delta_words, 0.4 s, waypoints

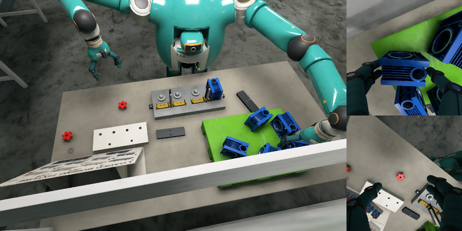R -309 599 587, 0 100 0, 67 0 74, 95, tips 0 -57 145, 12 56 147, -12 56 147. L 485 684 246, 0 100 0, -97 0 24, 94, tips 0 56 146, 12 -55 146, -12 -55 146. Base. Camera 822, -1 87 50, 100 1 0

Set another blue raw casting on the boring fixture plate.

R right 0 open 1t500499500i500501500m500501500 L down 3 tipaway 0 close 12t500496500i500509500m500509500
